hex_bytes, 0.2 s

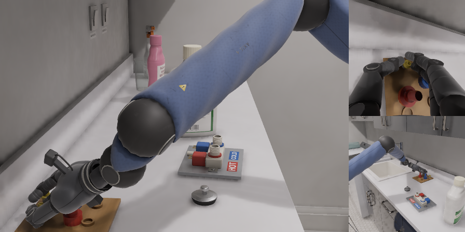R -272 425 782, -71 53 47, 34 -32 88, 7, tips 0 -18 176, 15 4 176, -15 20 178. Base. Camera 469, 0 29 96, 100 0 0

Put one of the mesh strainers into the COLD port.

8D885B775800800800FA3800800800800800800800800800800800800
